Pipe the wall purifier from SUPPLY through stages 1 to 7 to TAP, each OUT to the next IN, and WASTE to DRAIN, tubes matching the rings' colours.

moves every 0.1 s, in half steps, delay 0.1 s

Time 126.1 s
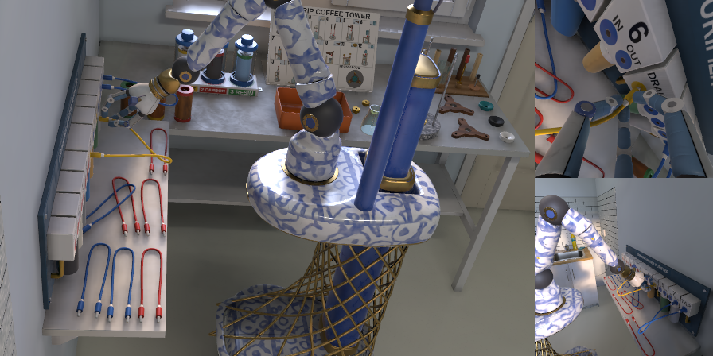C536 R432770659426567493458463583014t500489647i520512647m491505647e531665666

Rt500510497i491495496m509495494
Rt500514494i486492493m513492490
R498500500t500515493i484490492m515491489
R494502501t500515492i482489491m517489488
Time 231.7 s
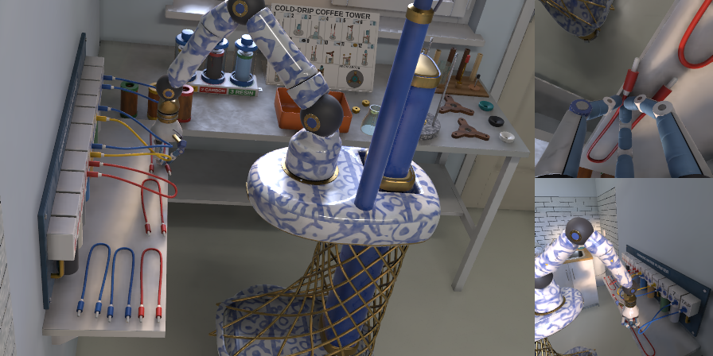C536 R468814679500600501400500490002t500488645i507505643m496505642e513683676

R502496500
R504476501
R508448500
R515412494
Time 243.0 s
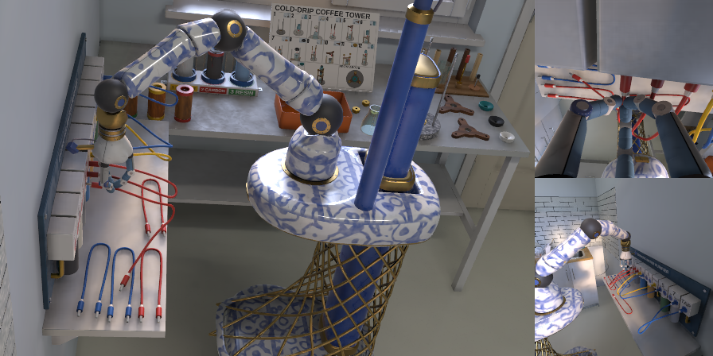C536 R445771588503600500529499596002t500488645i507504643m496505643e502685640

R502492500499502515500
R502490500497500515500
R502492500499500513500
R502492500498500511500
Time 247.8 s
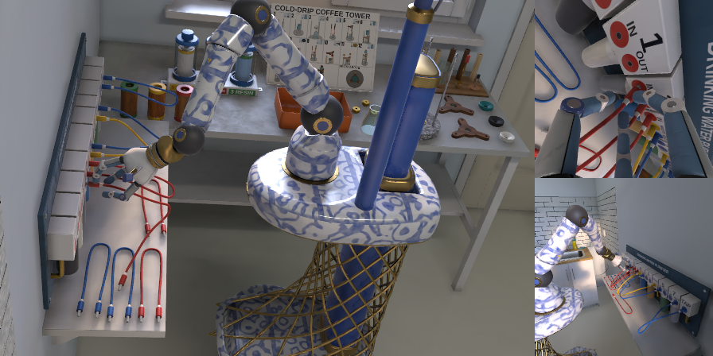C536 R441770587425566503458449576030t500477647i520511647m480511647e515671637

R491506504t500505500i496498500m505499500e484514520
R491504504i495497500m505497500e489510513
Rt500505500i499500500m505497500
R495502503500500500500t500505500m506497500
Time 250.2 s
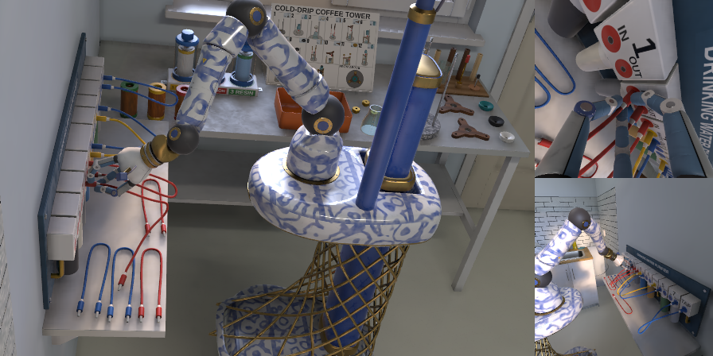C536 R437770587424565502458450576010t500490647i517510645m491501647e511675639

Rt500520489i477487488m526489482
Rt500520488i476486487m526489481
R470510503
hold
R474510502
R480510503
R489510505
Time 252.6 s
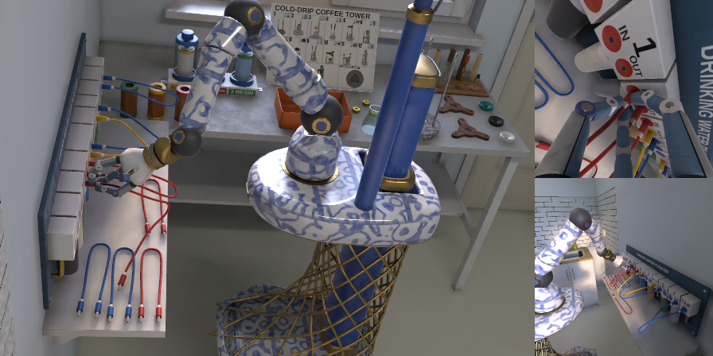C536 R438770587422563501460449576008t500491646i518510646m493503646e511675640

R505508503500502492500t500490500i499499500m491507500
Rt500490501i498499500m490507500
hold
R501504504t500498500i495498499m494503501
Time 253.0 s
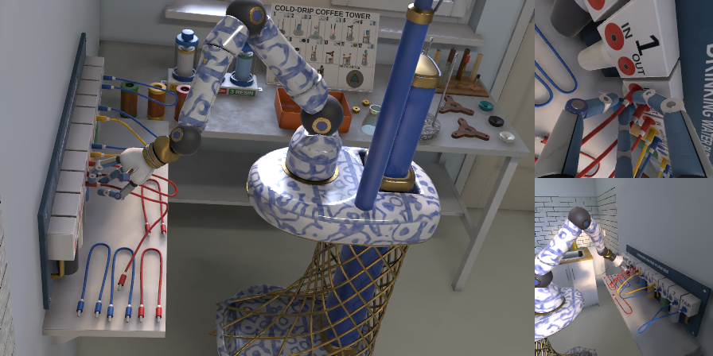C536 R438771587424565502459450576022t500481646i520512647m487508645e512674639

Ri495497499m494503502
R503502503t500501500i494496499
R503500505m494502502
R510490506503500495500i493495498m494502502
R518476506509500486500i492495497m494502502
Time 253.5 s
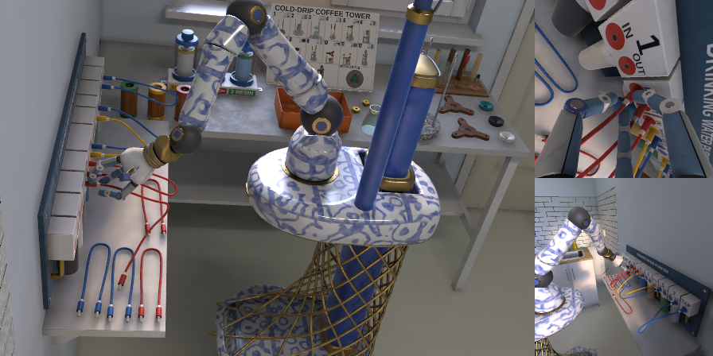C536 R439770587425566502458450576024t500481647i520511648m485509646e512673639

R533464492515496476500i493496497m494503502
R551460464523490466500i500500499m497502501
R567468433527486459500i503502501m502499499e498502476
R576484411530482454500m504498499
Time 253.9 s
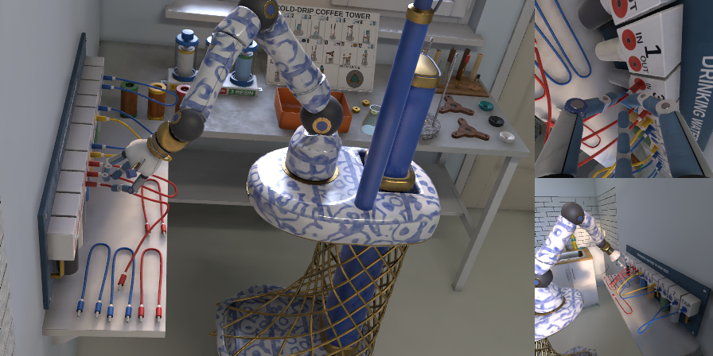C536 R448763583438578508445450567022t500481647i513507645m479511648e518669638

R577496400530480452500
R578498394530480454500
R574502401529480458500i501501500e460564409
R565514415526476463500e469568413
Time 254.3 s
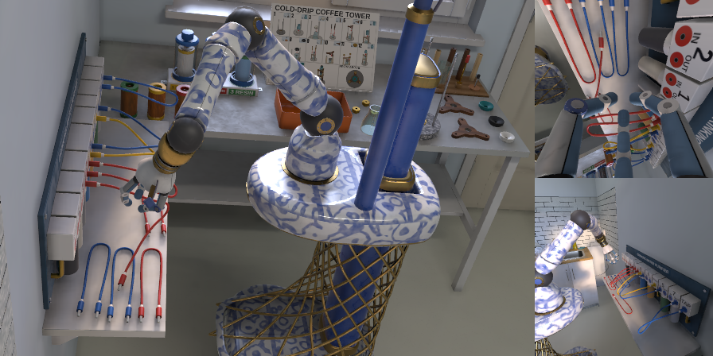C536 R465762562464591520421459546022t500481647i516509647m483509647e512676626

R542536441522468472500e476560434
R511564475513460485500e477544472
R485588506505460495500e472534504
R470606523502466500500e469536515
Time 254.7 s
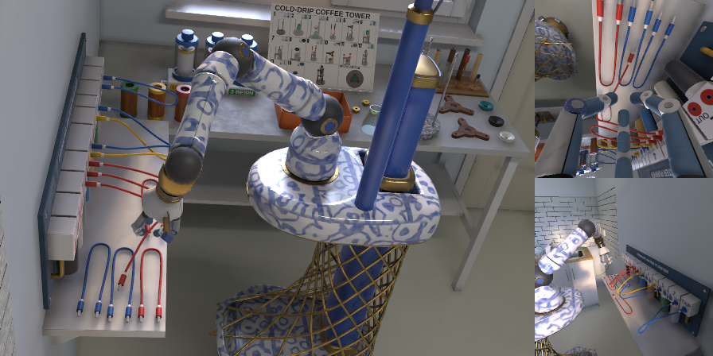C536 R472772553474593526407469520022t500481647i516510646m483509647e506688612

R467608526500478500500e468540514
R469598524498490500500e471542509
R476578520
R483554514
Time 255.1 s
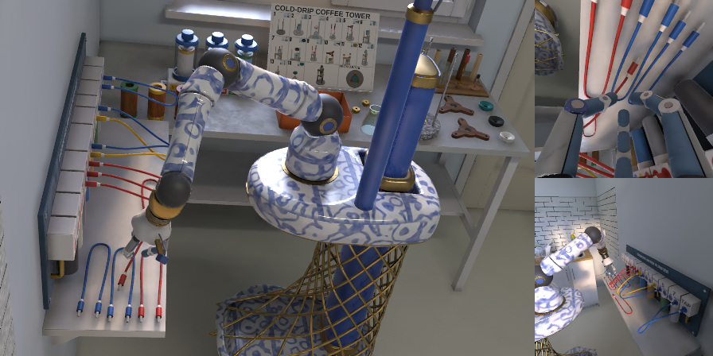C536 R465794558471593522405469507022t500481647i516510646m483509647e500697614

R490534509
R495518505
hold
R498500500
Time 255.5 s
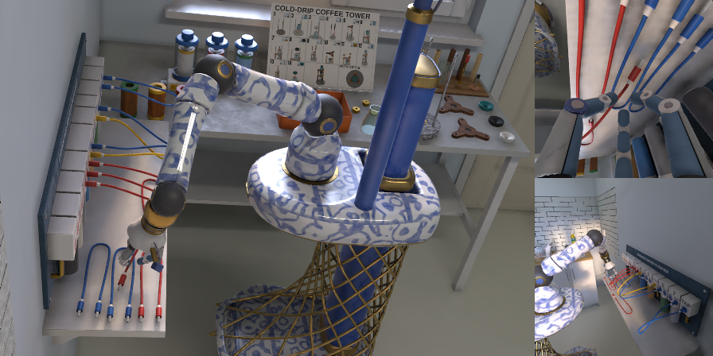C536 R463801559471593522405469507022t500481647i516510646m483509647e497701614

hold
R500500500
hold
R499502502
R491510504502502501500
R483518506506504501500
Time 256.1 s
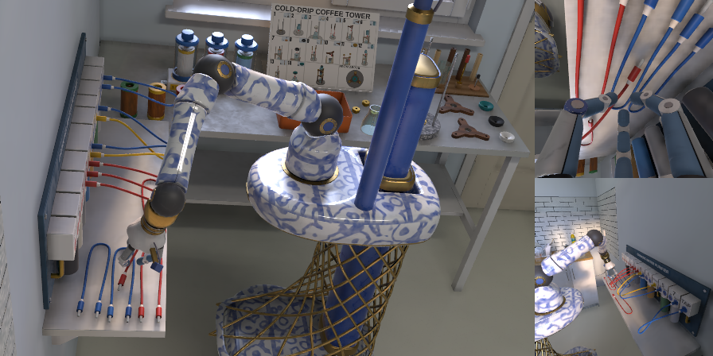C536 R463801559471593522405469507022t500481647i516510646m483509647e497701614

R481522506506504501500
R481522506505502503500
R483522508504502501500
R487520507
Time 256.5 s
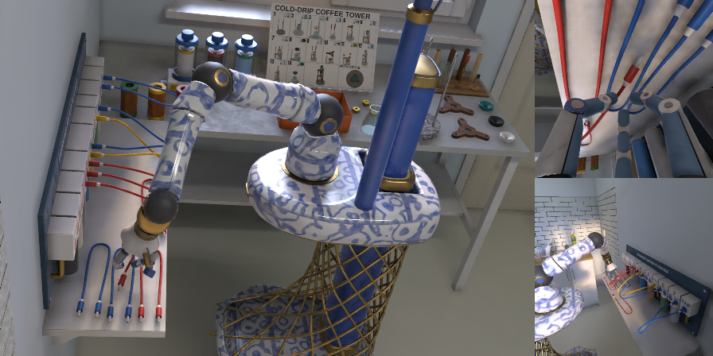C536 R459805561471592526406468508022t500481647i516510646m483509647e496706612

R493520506
R497514505t500501500i499500500m501500500
R500510502t500505498i494496497m507496497
R504508501t500502500i499499500m502499500e497506503
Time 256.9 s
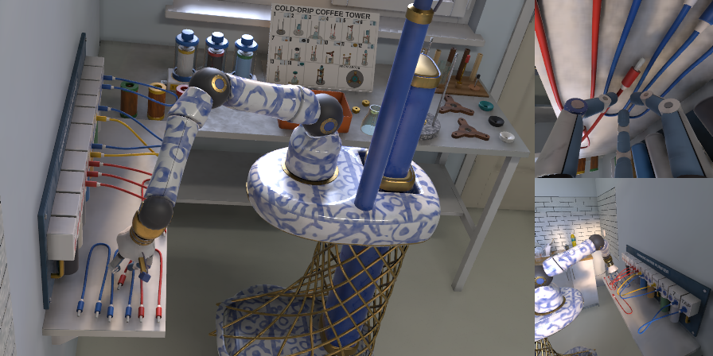C536 R457809562471592528406468508022t500481647i516510646m483509647e496709611

R508506500t500501499i499499499m502499499e497504505
R508504500t500507497i492495496m509495496
Rt500502501i498499501m501500501
Rt500504498i494497497m506497497
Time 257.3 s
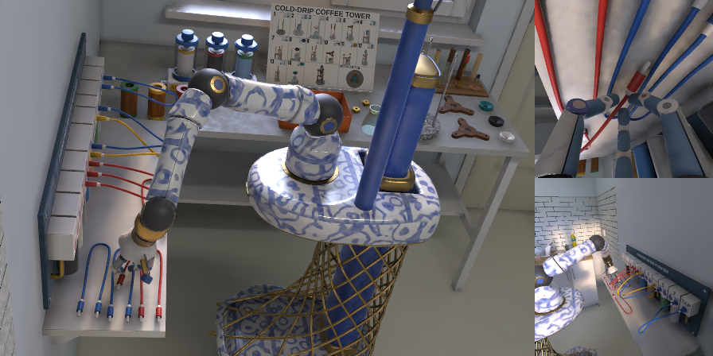C536 R458811562471592527406468508013t500485645i513507645m488507645e495709611

Rt500511495i486492492m513492492
Rt500518490i479487485m521488485
hold
Rt500515492i483489488m518489487
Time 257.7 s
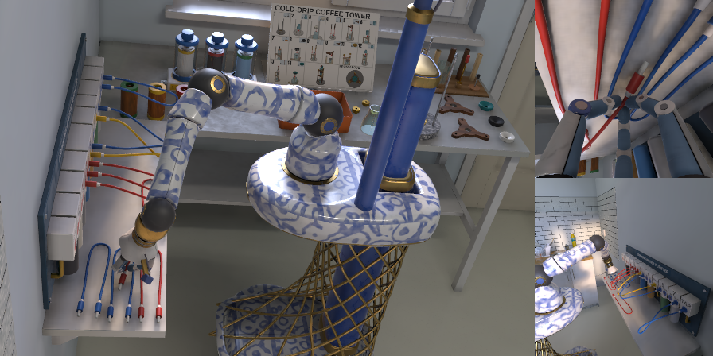C536 R458811562471592527406468508005t500488644i508506643m492505644e495709611

hold
hold
R505484497500500502500
R510470491499504502500
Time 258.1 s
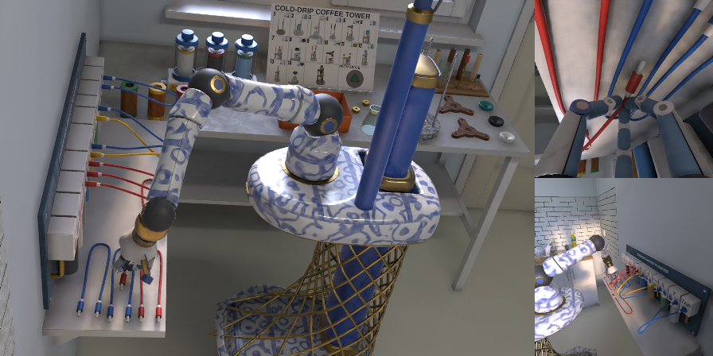C536 R458811562471592527406468508003t500489644i507506643m493505643e495709611

R513460487496516507500
R513456487491532514500
R515454486487542515500
R514456489485544514500e514474497
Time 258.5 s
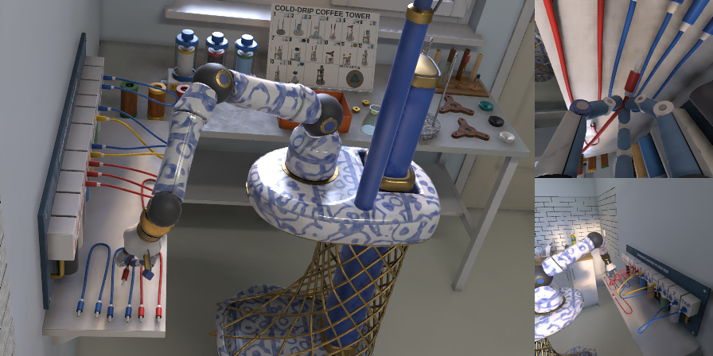C536 R461803560469591528410463521003t500489644i507506643m493505643e498704610

R514456489482546510500e509478504
R512458489479546507500e509476510
R510458489477546505500e508474515
R507458494476546503500e507472521
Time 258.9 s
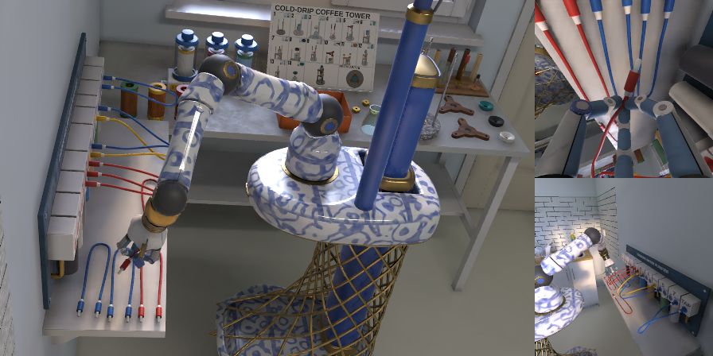C536 R464794557471592526425461554003t500489644i507506643m493505643e500698611

R503458497476544502500e506472525
R496456501476544503500e507472529
R491456506476546503500
R488456509476546503500
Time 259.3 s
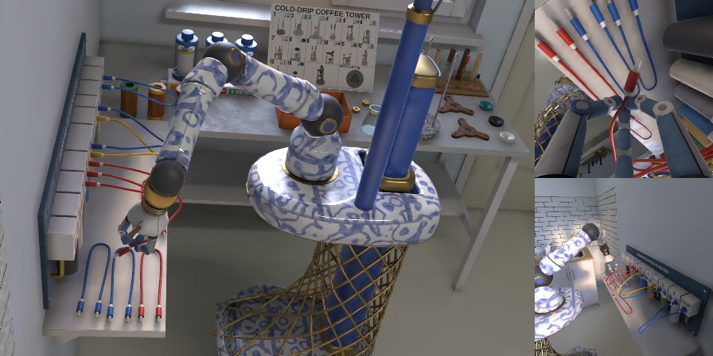C536 R464785556476595518449471581003t500489644i507505643m494506643e502692616

R486458509474544502500
R486458509474544502500m516488488
R482462510476544503500
R479466507478544503500e506480527
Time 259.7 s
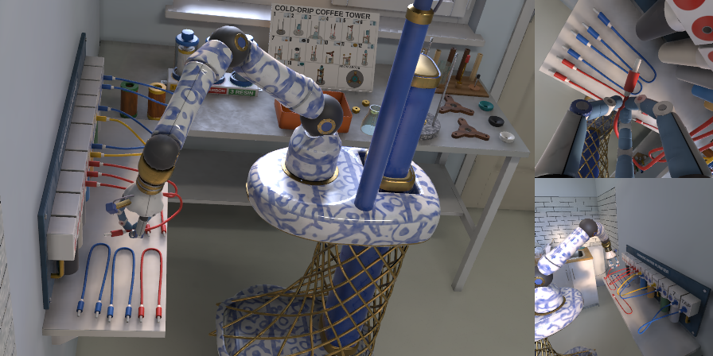C536 R462776558479597508480488597003t500489644i507505643m494506643e504686623

R474478504480538503500e501492522
R471490500484528502500
R477498499488520503500
R484500500492514502500e503496497
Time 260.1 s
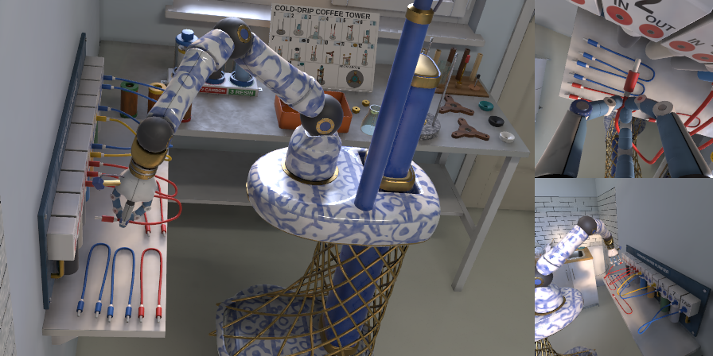C536 R456771558478598500508502600002t500489644i507505643m495506643e505683627

R490498500e506494492
R496498499498502500500t500515492e506494492
hold
hold
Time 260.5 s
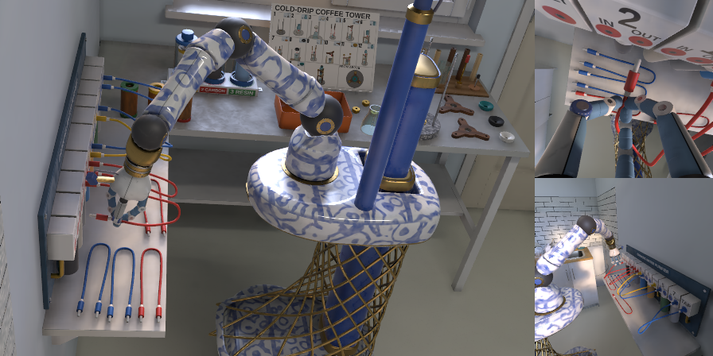C536 R454771558477597498514506599002t500489644i506505643m495506643e506682626

hold
R493502497
R487504495501500498500
R485504495501502496500
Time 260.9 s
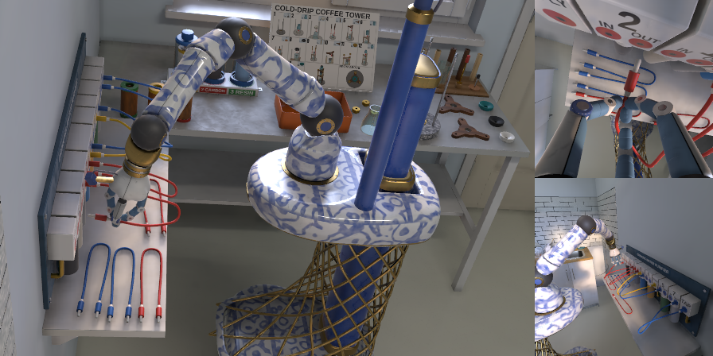C536 R453771558477597498514506599002t500490644i506506643m495506643e506683626

R485502495501502496500
R487500497
R489500498
R492500500
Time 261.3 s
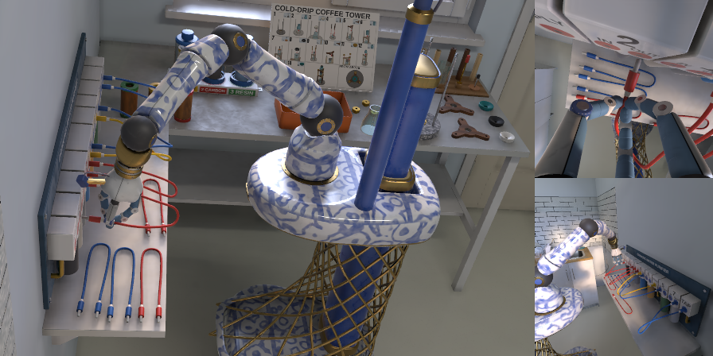C536 R450772557480598499515505599002t500490644i506506643m495506643e504686624

R492500500
R492498500
R494498499
hold
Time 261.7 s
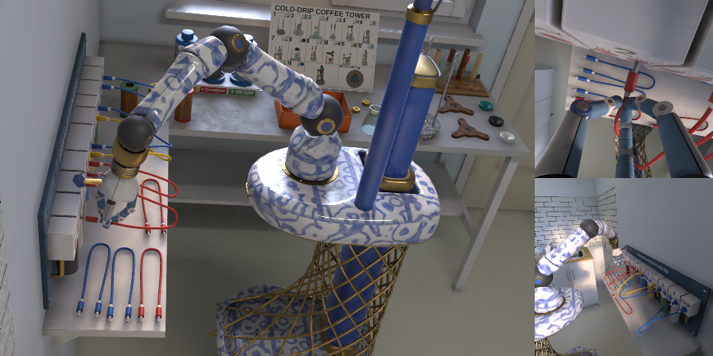C536 R448772556480598499515505599002t500490644i506506643m495506643e503687623

hold
R499492502501498496500t500514493i485489489m515488489
R497486505502496489500t500512493i486490490m513489490
R493488504501494485500t500511494i488491491m512489491
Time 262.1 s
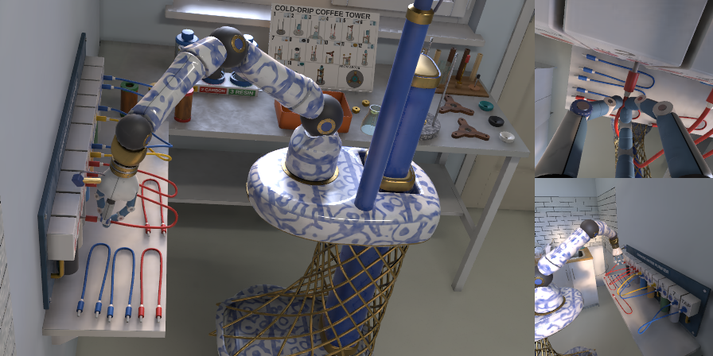C536 R448771557482598499514504599002t500490644i506506643m495507643e503687623

R488496501501496487500i488491492m511490492
R485500499500498492500t500511495i489492493
R485502499t500510495m510490493
R485502499
